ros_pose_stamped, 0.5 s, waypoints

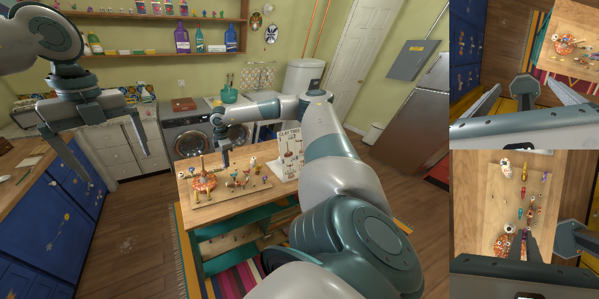R 533 -460 175, -6 -11 -99, -91 42 1, 11. L 519 -63 429, 0 0 -100, 0 -100 0, 128. Camera 120 -63 681, 59 -55 -59, -68 -73 0
right_pose: {position: {x: 0.5330, y: -0.4601, z: 0.1750}, orientation: {x: 0.536, y: -0.842, z: 0.030, w: 0.055}}
right_gripper: {position: 0.0110}
left_pose: {position: {x: 0.5193, y: -0.0628, z: 0.4293}, orientation: {x: -1.000, y: 0.000, z: 0.001, w: 0.001}}
left_gripper: {position: 0.1280}

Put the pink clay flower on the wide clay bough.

right_pose: {position: {x: 0.5998, y: -0.4298, z: 0.1664}, orientation: {x: 0.536, y: -0.842, z: 0.033, w: 0.051}}
right_gripper: {position: 0.0071}
left_pose: {position: {x: 0.5194, y: -0.0624, z: 0.4295}, orientation: {x: -1.000, y: -0.001, z: 0.001, w: 0.001}}
